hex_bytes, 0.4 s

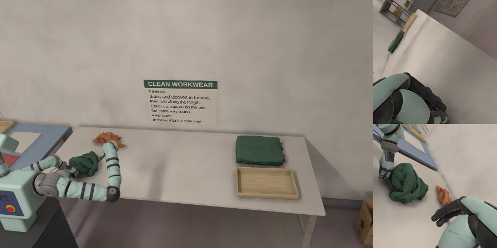R -581 1206 1450, -5 100 8, -50 -9 86, 55, tips 13 6 104, 17 73 106, 4 73 106. L -885 1418 1526, 1 99 13, -100 2 -2, 0, tips 13 -30 105, 18 -43 105, 3 -41 107. Base. Camera 1449, -3 55 83, 100 6 0

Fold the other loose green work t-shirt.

8008008008008008005208008008008008008008008008008277F863C87D82977BFFF800800800800800800800800800800800800
